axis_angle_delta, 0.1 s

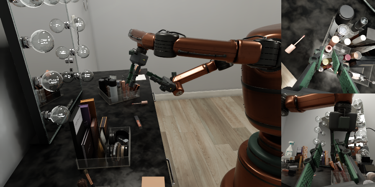R 679 244 115, 17 81 57, 90 -37 25, 40. L 751 357 96, 10 48 -87, 98 -19 0, 26. Camera -116 1161 564, 63 -65 -42, -73 -68 -5

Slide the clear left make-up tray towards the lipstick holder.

right position: 0.0 0.0 0.0
left position: 0.0 -0.1 3.1; rotation: 0.83 -0.44 0.35 0.1
